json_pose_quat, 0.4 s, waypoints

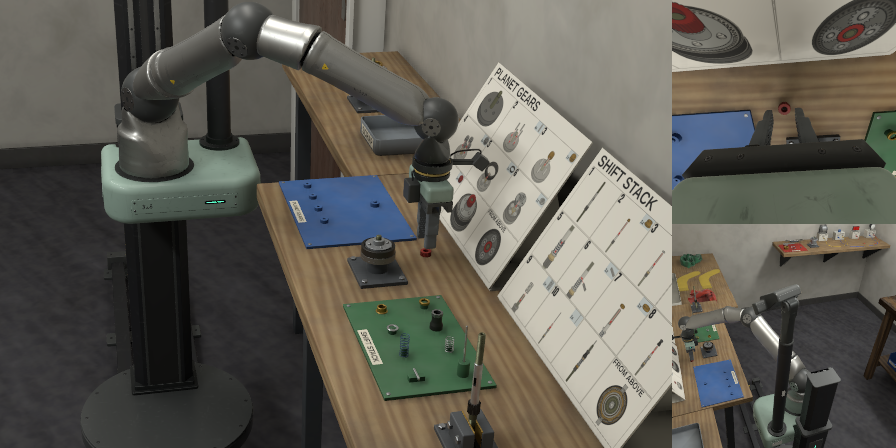R 502 456 31, 0 0 -100, 100 2 0, 31. Base. Camera 2030 -78 865, -87 21 -45, 22 98 3
{"arm": {"position": [0.502, 0.456, 0.031], "rotation": [0.000, -0.701, -0.713, 0.000], "gripper": 0.031}, "base": [0.000, 0.000, 0.000]}

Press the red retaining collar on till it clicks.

{"arm": {"position": [0.503, 0.457, 0.011]}}
